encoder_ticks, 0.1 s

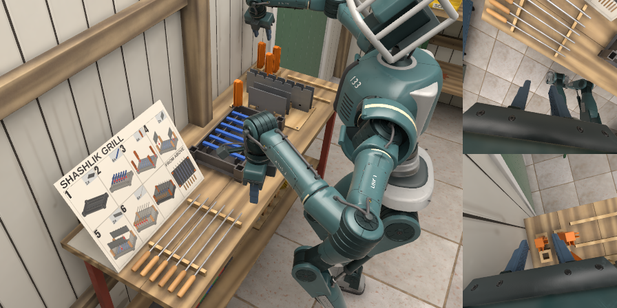R joints 99 59 -100 67 -107 99 -69, 505 -544 185, -10 -39 -92, -97 25 0, 48. L joints 114 88 -97 128 101 -103 42, 312 362 222, 0 0 -100, 2 -100 0, 37. Torso joints 354. Base. Camera 161 1125 1041, 20 -72 -67, -96 -28 0
3177,2714,907,2806,833,3171,1257,48,3341,3050,949,3501,3199,878,2525,37,354,0,0,2048

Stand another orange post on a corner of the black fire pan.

3170,2714,907,2806,833,3164,1260,48,3341,3050,949,3501,3200,877,2525,38,354,0,0,2048
